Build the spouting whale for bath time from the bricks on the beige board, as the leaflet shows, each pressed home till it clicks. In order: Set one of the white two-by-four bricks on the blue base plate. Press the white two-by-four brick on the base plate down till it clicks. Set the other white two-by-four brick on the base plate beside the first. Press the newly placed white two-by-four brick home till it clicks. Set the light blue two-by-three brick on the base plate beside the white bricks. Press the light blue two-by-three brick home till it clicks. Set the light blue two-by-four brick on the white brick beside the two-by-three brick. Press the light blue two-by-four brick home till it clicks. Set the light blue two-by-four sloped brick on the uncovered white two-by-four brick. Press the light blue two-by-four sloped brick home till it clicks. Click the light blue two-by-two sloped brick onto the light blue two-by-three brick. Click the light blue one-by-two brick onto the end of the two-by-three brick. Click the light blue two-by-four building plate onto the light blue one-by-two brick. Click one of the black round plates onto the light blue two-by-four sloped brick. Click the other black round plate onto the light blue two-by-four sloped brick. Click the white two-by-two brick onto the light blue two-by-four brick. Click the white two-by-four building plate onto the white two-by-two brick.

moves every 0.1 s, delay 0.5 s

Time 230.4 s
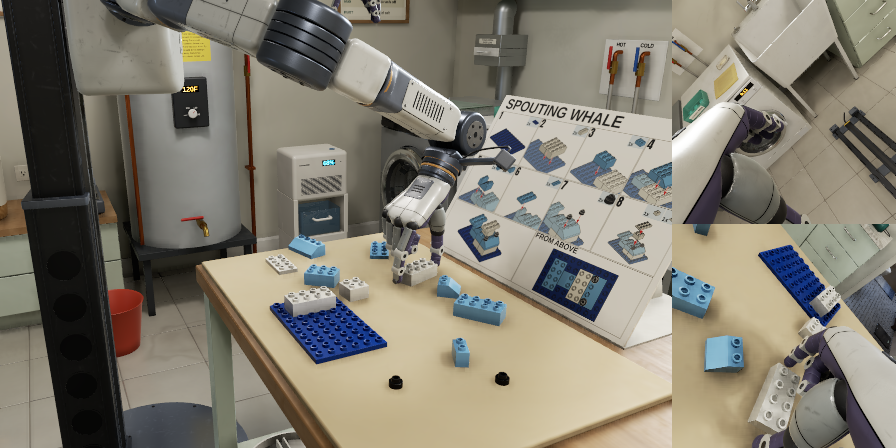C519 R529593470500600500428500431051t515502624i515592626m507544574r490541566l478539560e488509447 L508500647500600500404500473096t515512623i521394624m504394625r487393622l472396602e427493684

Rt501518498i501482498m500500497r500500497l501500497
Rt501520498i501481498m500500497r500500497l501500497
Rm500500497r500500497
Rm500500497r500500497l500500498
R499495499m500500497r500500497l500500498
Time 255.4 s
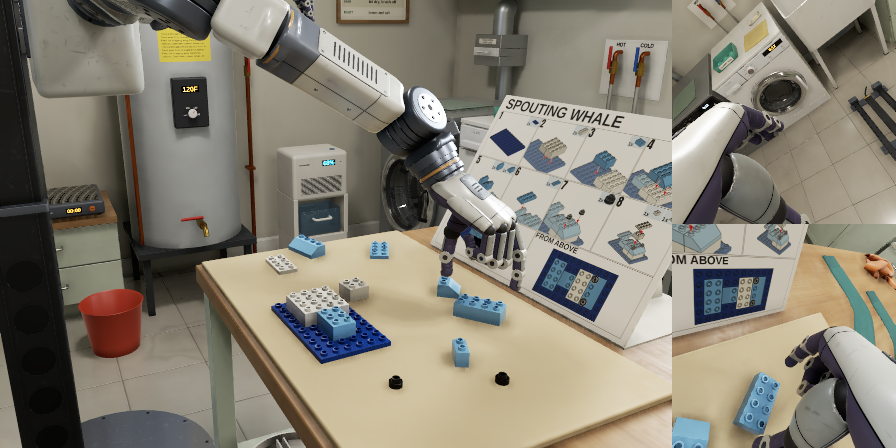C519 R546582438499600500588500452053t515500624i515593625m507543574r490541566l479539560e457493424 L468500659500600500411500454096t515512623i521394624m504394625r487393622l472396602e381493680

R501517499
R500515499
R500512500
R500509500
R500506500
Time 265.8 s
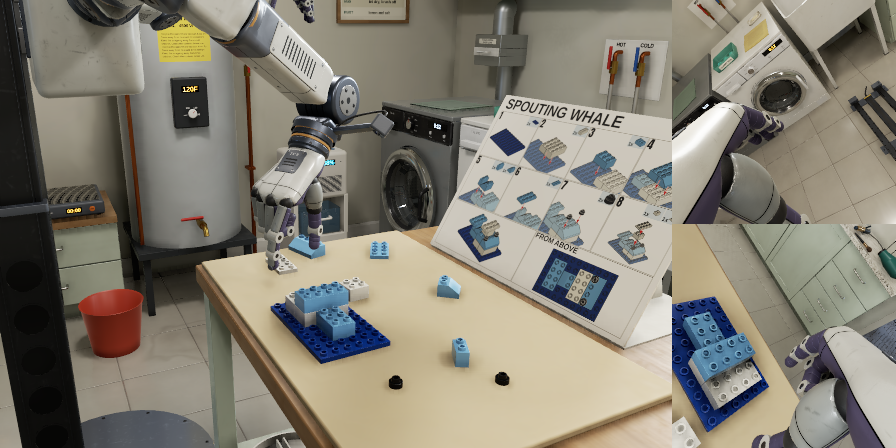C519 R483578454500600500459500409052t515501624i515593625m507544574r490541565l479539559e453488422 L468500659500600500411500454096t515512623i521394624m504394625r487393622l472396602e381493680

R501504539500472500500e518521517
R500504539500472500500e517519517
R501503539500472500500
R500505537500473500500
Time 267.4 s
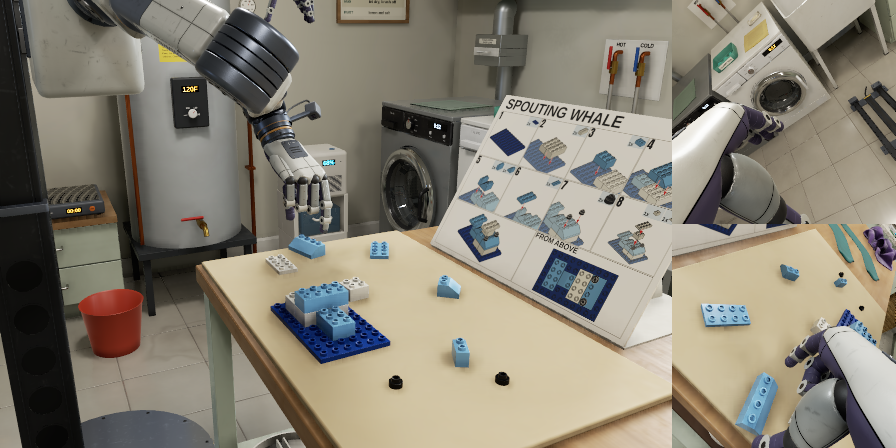C519 R485583499500600499566500425052t515501624i515593625m507544574r490541565l479539559e471514440 L468500659500600500411500454096t515512623i521394624m504394625r487393622l472396602e381493680

R500512499500500500500
R499509500
R500506500
hold
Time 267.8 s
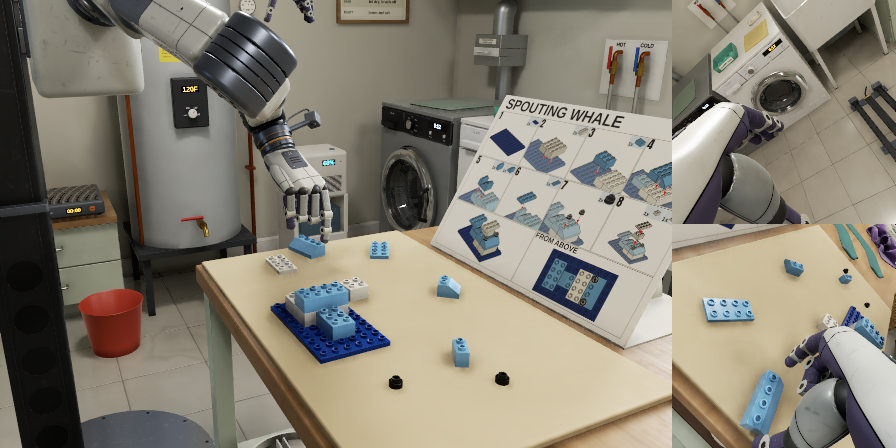C519 R485589499500600501567500425052t515501624i515593625m507544574r490541565l479539559e470515439 L468500659500600500411500454096t515512623i521394624m504394625r487393622l472396602e381493680

hold
hold
Rt500514500i501487500
hold
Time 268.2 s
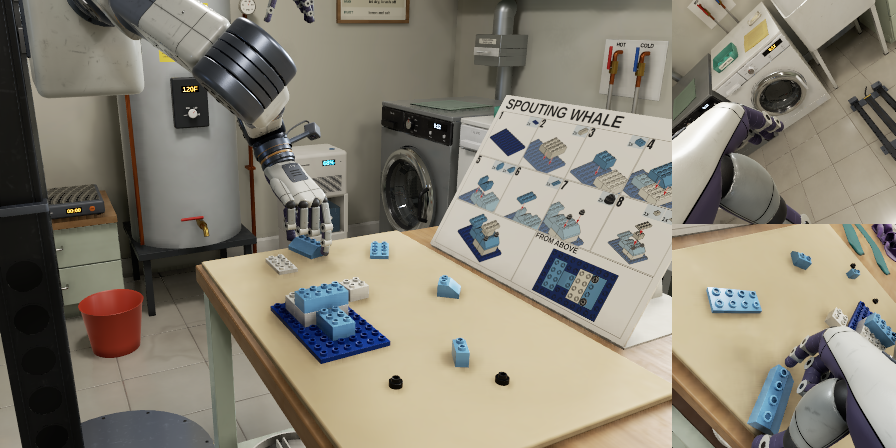C519 R485593498500600501566500425052t515501624i515593625m507544574r490541565l479539559e470517440 L468500659500600500411500454096t515512623i521394624m504394625r487393622l472396602e381493680

Rt500513500i500488500
Rt500502500i500497500
Rt501509500i501490500m500500498r500500498l500500499
Rt501517499i502482499m500500497r500500497l500500497
Rt501519498i502482498m500500497
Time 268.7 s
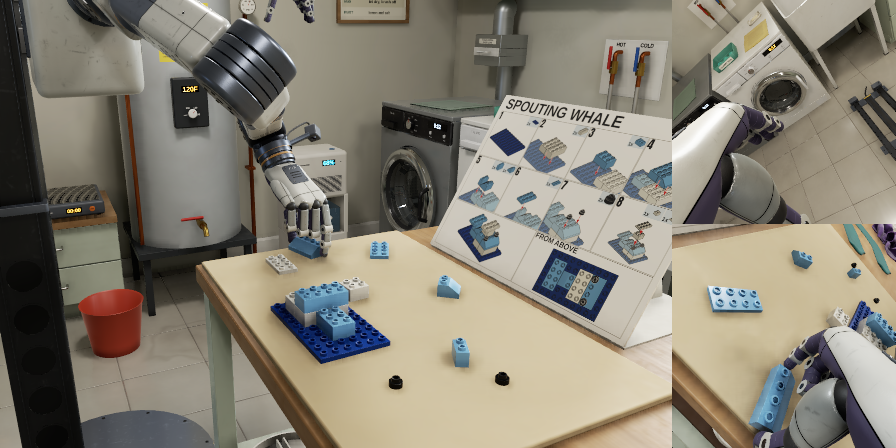C519 R485593498500600501566500425040t515509624i515585625m507544574r490541565l479539559e470517440 L468500659500600500411500454096t515512623i521394624m504394625r487393622l472396602e381493680

Rt501520498i501481498m500500497r500500497l501501498
Rm500500497r500500497l501501498
Rm500500497l501501498
R500497498500502500500m500500497r500500497l500500498
R500491494500506500500
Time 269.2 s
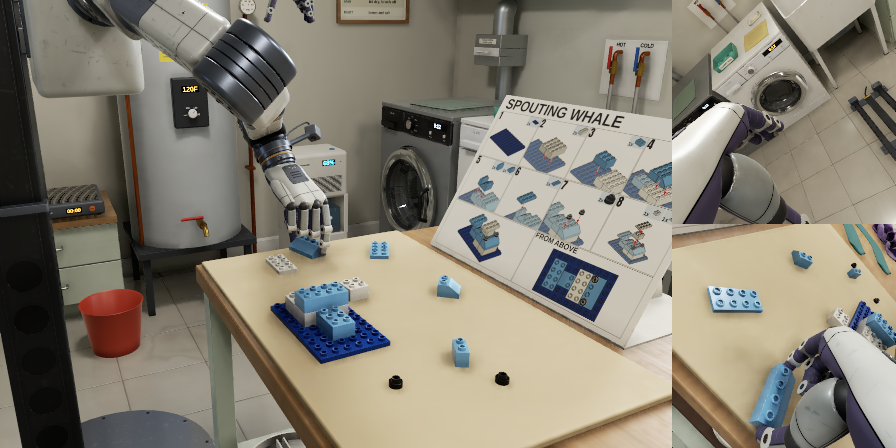C519 R485593498500600501566500425039t515510625i515583626m507544572r490541563l479540557e470517440 L468500659500600500411500454096t515512623i521394624m504394625r487393622l472396602e381493680

R501488486500513500500m500500497r500501497l500500498
R502488477500521500500
R502490472500526500500m500500497l500501498
R502492469500528500500
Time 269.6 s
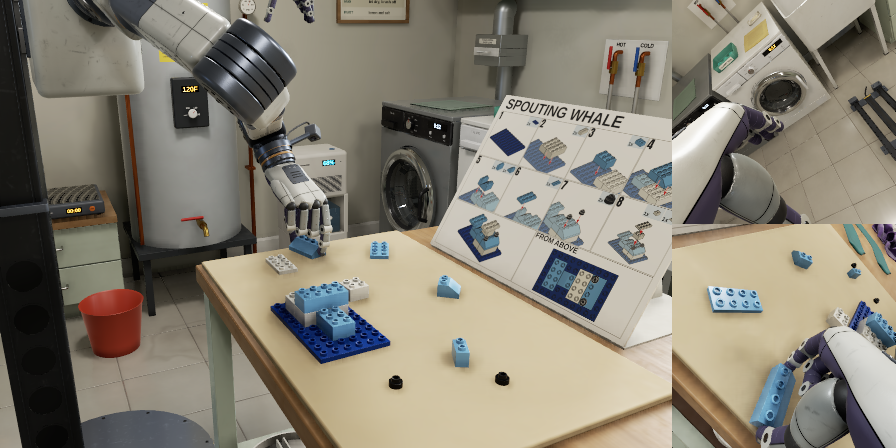C519 R485592498500600501566500425039t515510625i515583625m507544567r490541560l479541554e470517440 L468500659500600500411500454096t515512623i521394624m504394625r487393622l472396602e381493680

R502493468500529500500m500501498r499501499
R502493468500529501500
R502494468500529501500
R502494468500529500500
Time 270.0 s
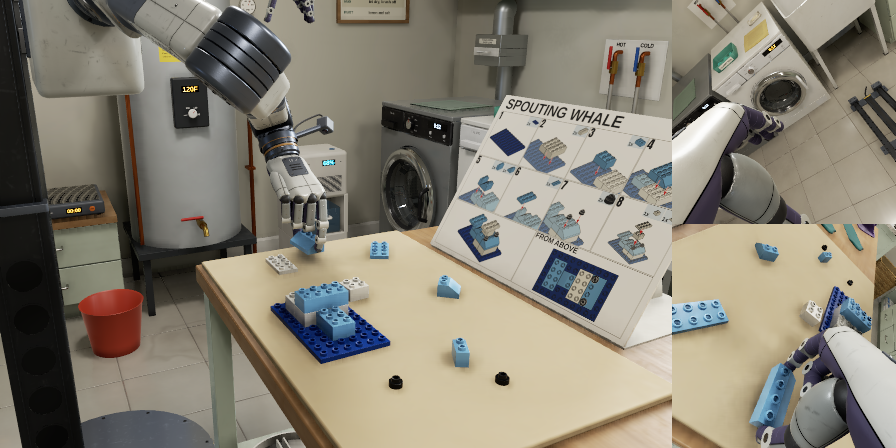C519 R486587488501600501537500407039t515510625i515583625m507544564r490541557l478541552e468512436 L468500659500600500411500454096t515512623i521394624m504394625r487393622l472396602e381493680

R503495469500529500500
R503495469500528501500
R502496468500528501500
R502496468500528500500
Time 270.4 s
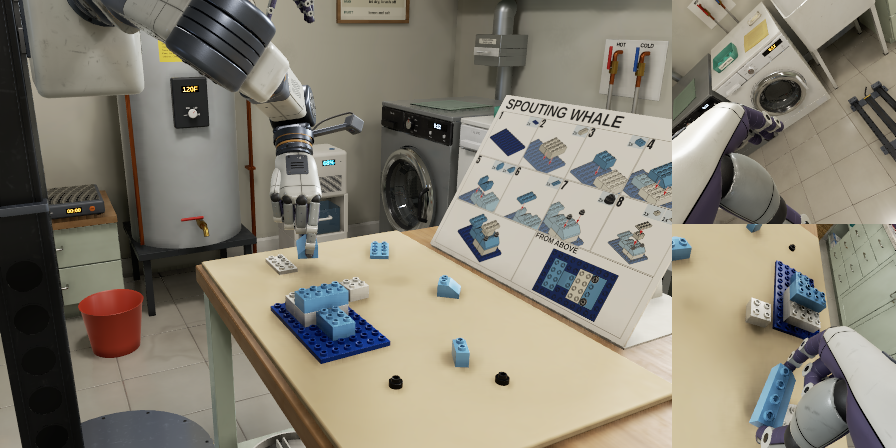C519 R486585476501600501500501400039t515510625i515583625m507545562r490542556l478541551e464505430 L468500659500600500411500454096t515512623i521394624m504394625r487393622l472396602e381493680

R503497468500529500500
R502498469500529500500
R502500470500528501500
R502501471500526501500
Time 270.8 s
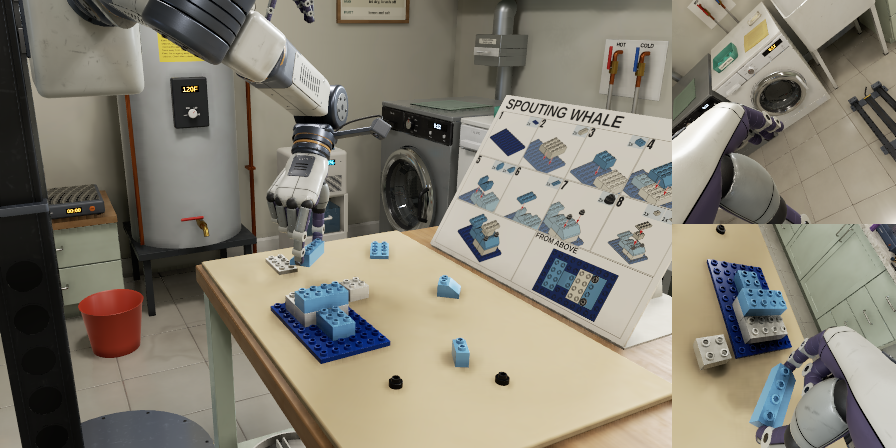C519 R487583462500600500459501409039t515510625i515583625m507545562r490542556l478541551e459497425 L468500659500600500411500454096t515512623i521394624m504394625r487393622l472396602e381493680

R502504477500521500500
R502507484500514500500
R500507492500507500500
hold
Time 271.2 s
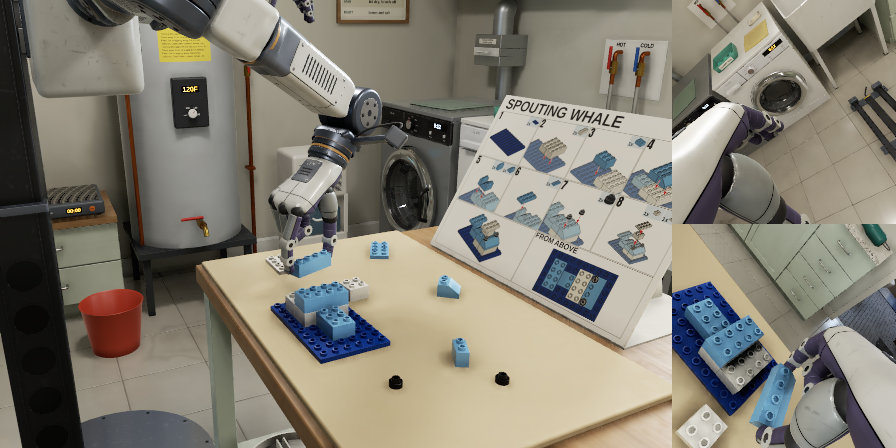C519 R488582449500600500425500434039t515510625i515583625m507545562r490542556l478542551e455491422 L468500659500600500411500454096t515512623i521394624m504394625r487393622l472396602e381493680

hold
R500500500
hold
R501500499
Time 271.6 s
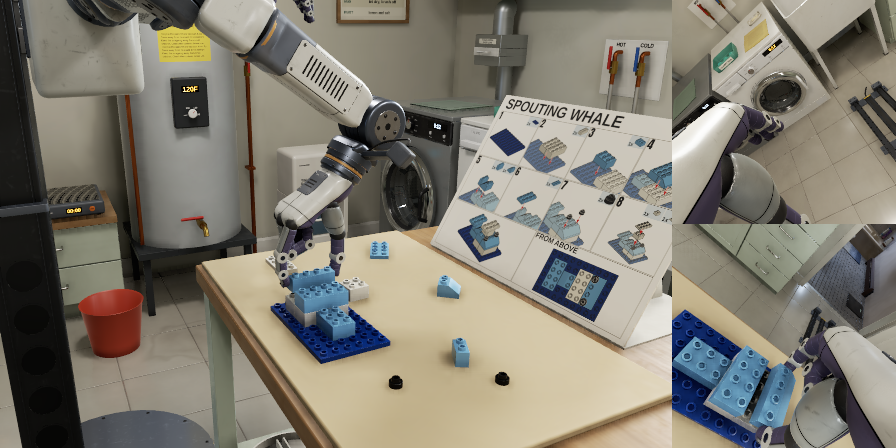C519 R488584442500600500412500453039t515510625i515583625m507545562r490542556l478541551e454489422 L468500659500600500411500454096t515512623i521394624m504394625r487393622l472396602e381493680

R502500497
R503501496500501500500
R502501496
R501501498
R500502499
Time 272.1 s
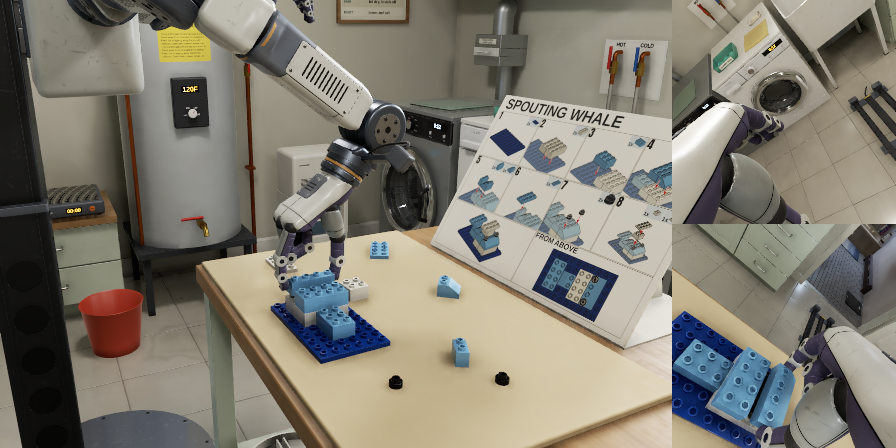C519 R488584441500600500412500453039t515510625i515583625m507545562r490542556l478541551e454489422 L468500659500600500411500454096t515512623i521394624m504394625r487393622l472396602e381493680

hold
R500503500
R501503500
R500504500
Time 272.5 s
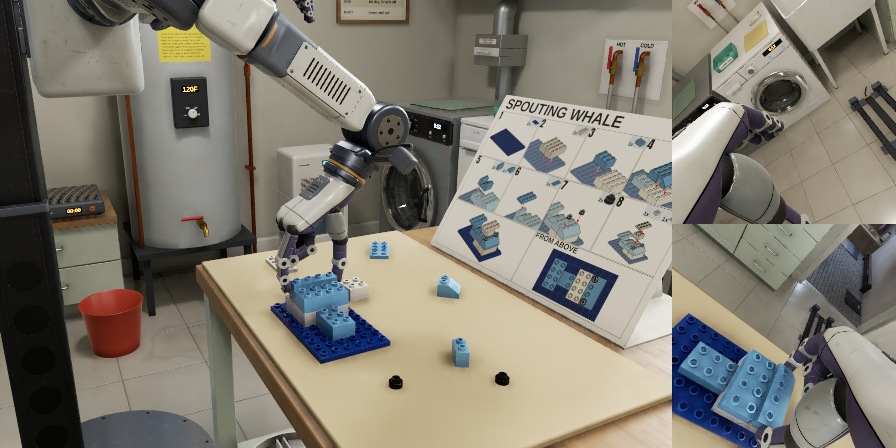C519 R489585440500600500411500454039t515510625i515583625m507545562r490542556l478541551e454489422 L468500659500600500411500454096t515512623i521394624m504394625r487393622l472396602e381493680

R500505500
R500506500
hold
hold
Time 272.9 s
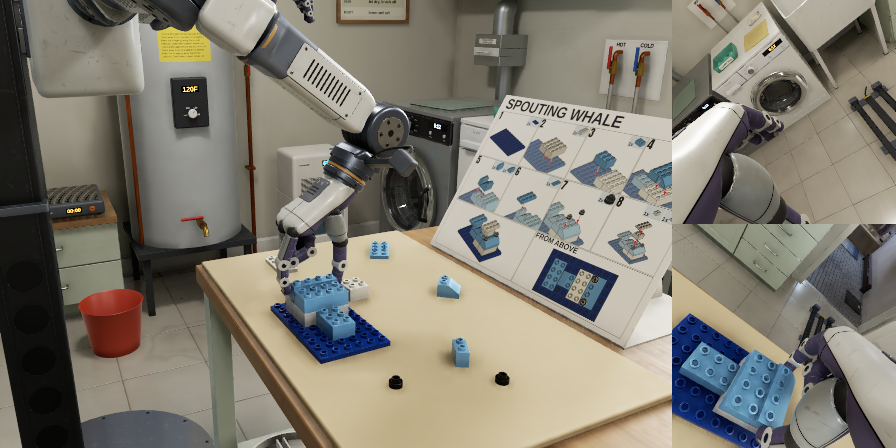C519 R489586440500600500411500454039t515510625i515583625m507545562r490542556l478541551e455490422 L468500659500600500411500454096t515512623i521394624m504394625r487393622l472396602e381493680

R501503500t501515499i501486499r500501500
R501500500t500505500i500495500
R500495500t500499500i500501500r500499500
R500490500t500497500i500503500r500499500
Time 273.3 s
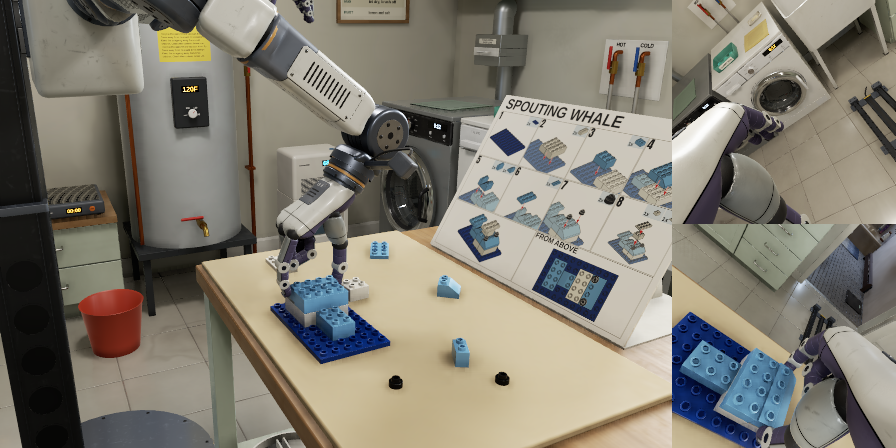C519 R489586440501600500411500454039t515510624i515583625m507545562r490542556l478542551e455490422 L467500660500600500411500454096t515512623i521394624m504394625r487393622l472396602e381493680

R499487499t500495500i500505500
R496486498t500492500i500508500m500499505r500500503l500499501
R489490495t500494500i500506500m500498507r500499504l501498505
R483495491m500499508r500499507l500499504
R480499489m500500506l500499503
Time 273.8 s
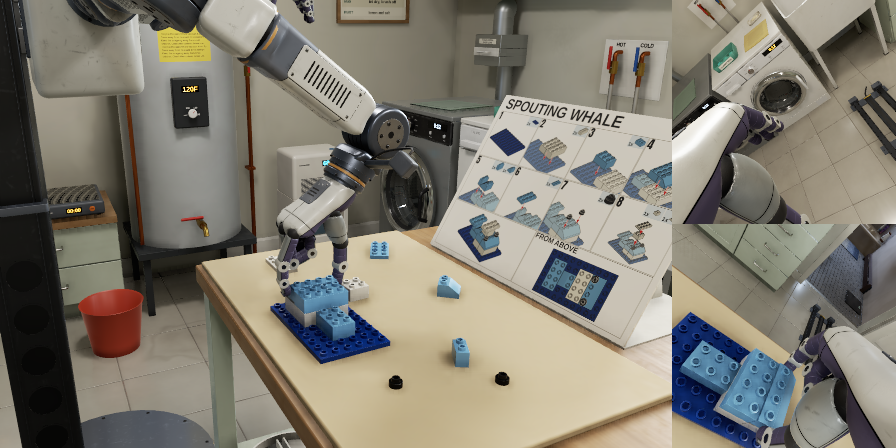C519 R489585440500600500411500454041t515509625i515585625m507545562r490542556l478541551e454489422 L468500659500600500411500454096t515512623i521394624m504394625r487393622l472396602e381493680

R480501490m499500505r500500504l500500502
R486503493
R493504496r500500502l501500502
R498508499
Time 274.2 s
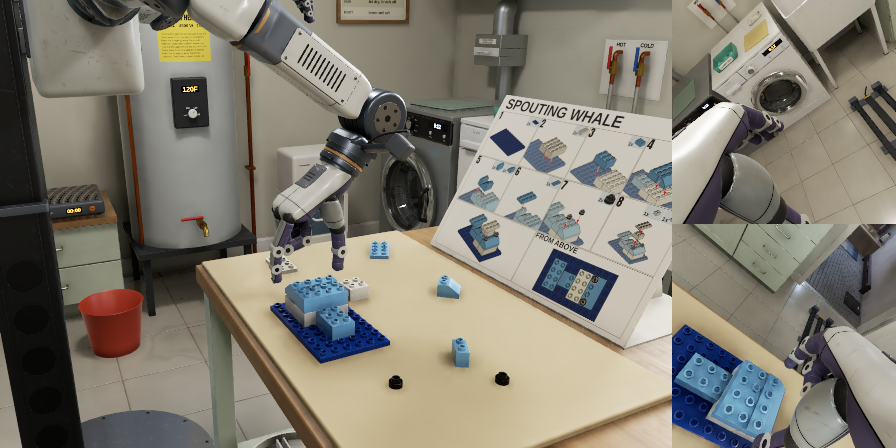C519 R486580438500600500411500454052t515501625i514593625m507543568r490541560l478540554e451484420 L468500659500600500411500454096t515512623i521394624m504394625r487393622l472396602e381493680

R500512500l500500502
R500516500
R500520500t500501500l500500501
R501523500t501505501
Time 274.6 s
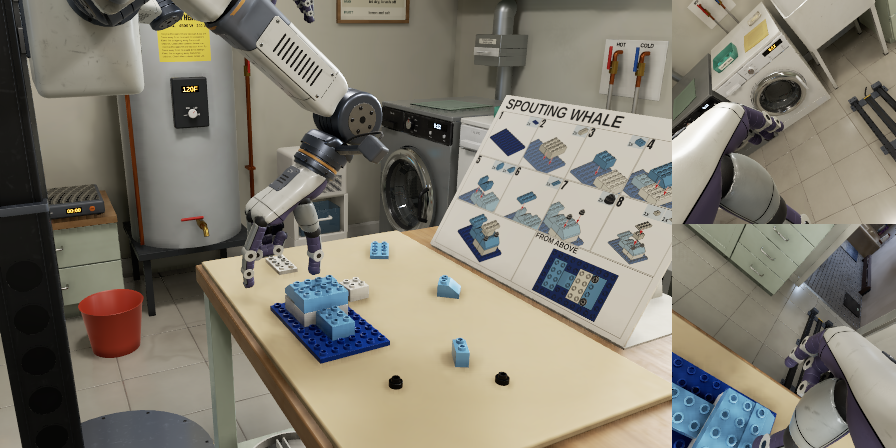C519 R479581435500600500411501454052t515501625i514593625m506543574r490541565l478540557e448480419 L468500659500600500411500454096t515512623i521394624m504394625r487393622l472396602e381493680

R502525500t501508501
R504503498500500501500i500501500
Rt504507501
hold
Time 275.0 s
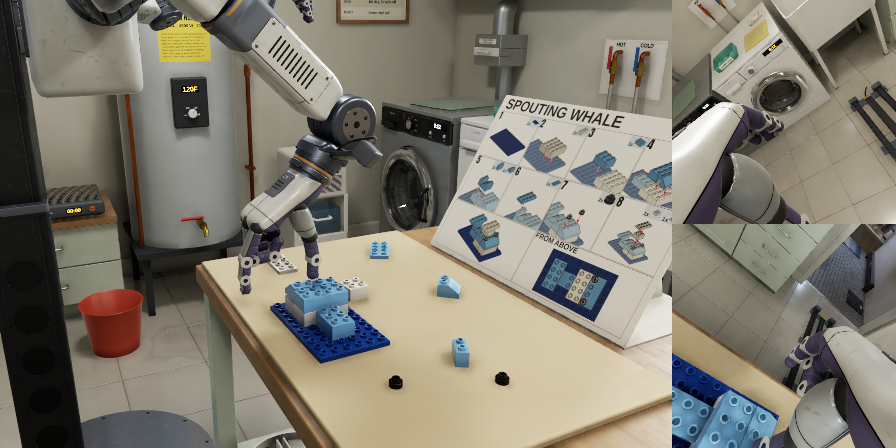C519 R479582435503600501411503454057t514496624i514593625m506543574r490540566l478539559e448480419 L467500660500600500411500454096t515512623i521394624m504394625r487393622l472396602e381493680

Rt506504501 L500500500
Rt506503501
Rt505507501i500498500
R506499500499499502500t503514500i501489500
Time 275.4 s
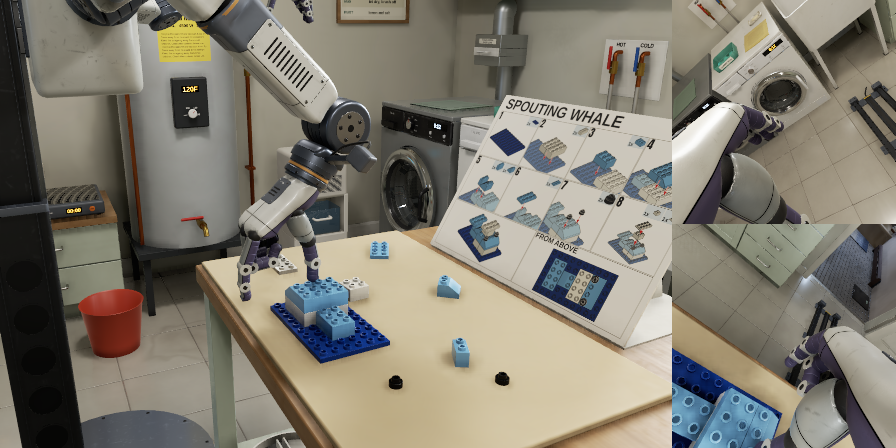C519 R479584434506600502411506454053t511500624i514593625m506543574r490540566l478539559e447479419 L468500659500600500411500454096t515512623i521394624m504394625r487393622l472396602e381493680

R512493503499496502500t503513500i501489500
R526489508499490502500t501511500i500489500
R539490515499485502500t500503500i500496500
R548493520499481502500t501514498i501485498m501500498r500500498l501500498
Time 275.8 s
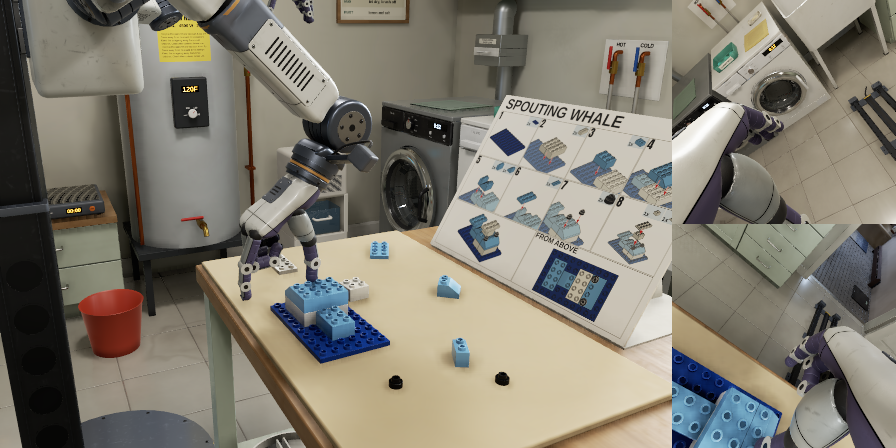C519 R479584435505600502411505454053t513500624i514594625m506543574r490540566l478539559e448479419 L467500660500600500411500454096t515512623i521394624m504394625r487393622l472396602e381493680

R552496520499480501500t500499500i500499500m500500499r500500499l501500500
R552499520500479501500t500504500i500495500m500500501r500500501
R552501520499479501500t499496501i499504501
R552502520499479500500t500499500r500500501
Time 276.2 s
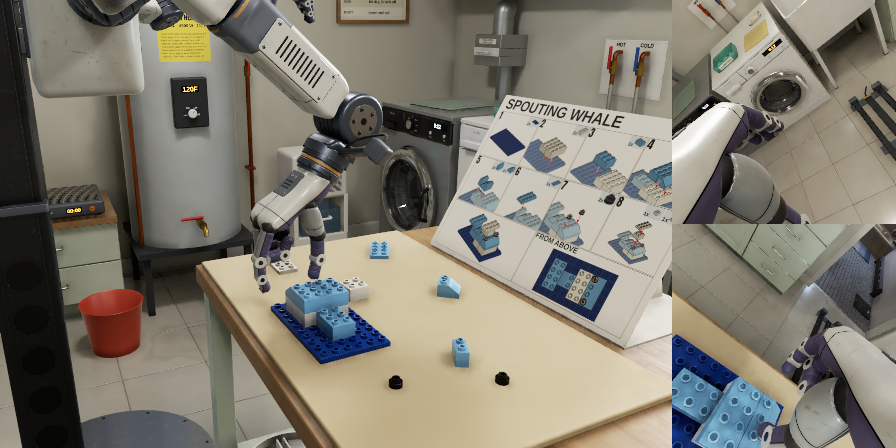C519 R486580437503600502417503445033t515514624i515581626m506543574r490540566l478539559e451485421 L468500659500600500411500454096t515512623i521394624m504394625r487393622l472396602e381493680

R551503520499479500500t500498500i500502500
R549505520499480500500
R547508518499481500500
R537510514499485500500
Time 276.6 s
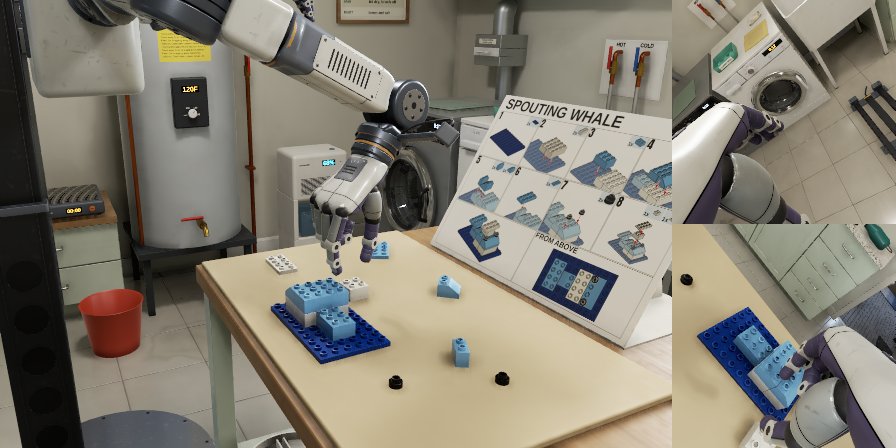C519 R508579445500600502436501423025t515519624i515574625m506543574r490540566l479539559e462500428 L468500659500600500411500454096t515512623i521394624m504394625r487393622l472396602e381493680

R523512509499490499500
R510509503499495499500
R503505500
hold
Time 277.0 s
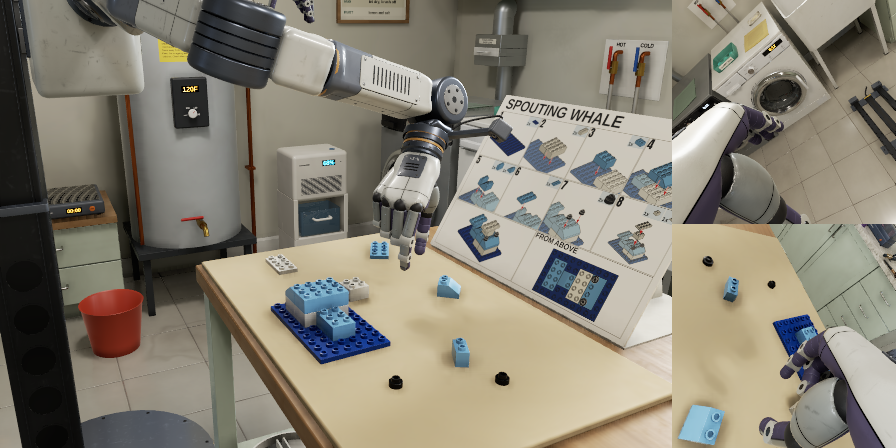C519 R529580453498600501461500408028t515517624i515577626m506543574r490540566l479539559e473511440 L468500659500600500411500454096t515512623i521394624m504394625r487393622l472396602e381493680

hold
R500504500501500499500
R500509500501499498500
R500513500
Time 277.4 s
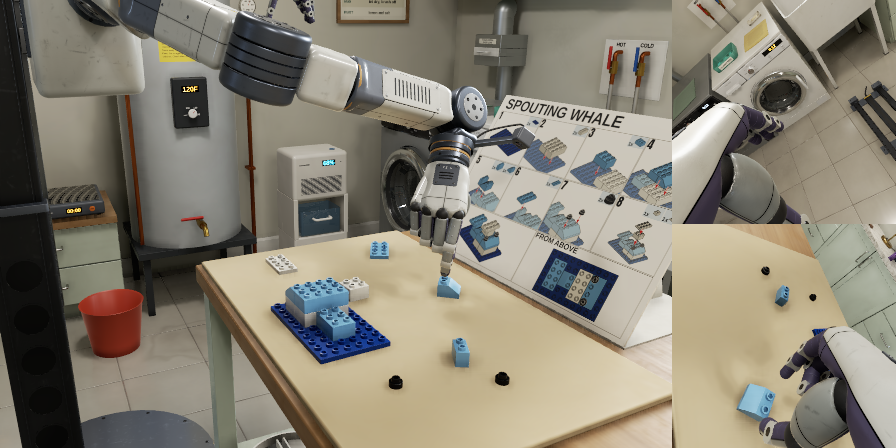C519 R538584456498600499473499404028t515517624i515577625m506543574r490540566l479539559e476514445 L468500659500600500411500454096t515512623i521394624m504394625r487393622l472396602e381493680

R500514500500500498500
R500513500
R500510500
R500507500
